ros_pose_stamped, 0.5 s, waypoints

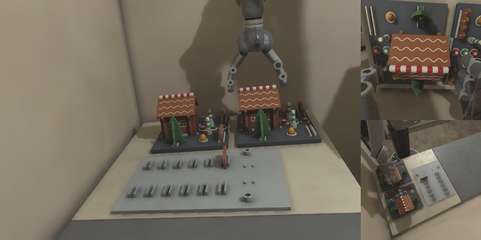R 485 -320 172, 2 -1 -100, 99 -11 2, 147, tips 0 -87 177, 30 84 179, 0 84 178, -30 84 179. Base. Camera 650 856 446, 9 -95 -30, -99 -5 -13
pose: {position: {x: 0.4850, y: -0.3203, z: 0.1717}, orientation: {x: 0.746, y: 0.666, z: 0.003, w: 0.010}}
gripper: {position: 0.1475}
thumb: {thumb_x: 0.0000, thumb_y: -0.0867, thumb_z: 0.1766}
index: {index_x: 0.0303, index_y: 0.0839, index_z: 0.1787}
middle: {middle_x: 0.0000, middle_y: 0.0841, middle_z: 0.1785}
ring: {ring_x: -0.0303, ring_y: 0.0841, ring_z: 0.1789}
base: {forward: 0.0000, left: 0.0000, turn_left: 0.000}

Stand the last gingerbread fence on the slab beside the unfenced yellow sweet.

pose: {position: {x: 0.5115, y: -0.2712, z: 0.2093}, orientation: {x: 0.748, y: 0.663, z: 0.022, w: 0.009}}
gripper: {position: 0.1123}
thumb: {thumb_x: 0.0000, thumb_y: -0.0717, thumb_z: 0.1762}
index: {index_x: 0.0303, index_y: 0.0612, index_z: 0.1780}
middle: {middle_x: 0.0000, middle_y: 0.0601, middle_z: 0.1779}
ring: {ring_x: -0.0303, ring_y: 0.0622, ring_z: 0.1782}
